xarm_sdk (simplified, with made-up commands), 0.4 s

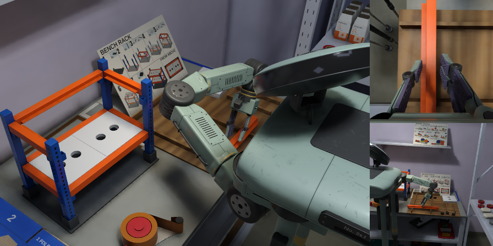R 460 -358 78, 0 43 -90, 100 0 0, 36. Base. Camera -3 693 1043, 42 -65 -63, -83 -56 2
arm.set_servo_cartesian([459.8, -358.2, 77.7, -179.8, -25.2, 89.9])
arm.set_gripper_position(255)
base.move(0.0, 0.0, 0.0)

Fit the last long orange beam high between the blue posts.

arm.set_servo_cartesian([459.6, -358.1, 62.9, -179.8, -25.0, 90.0])
base.move(-0.1, 0.0, 0.0)
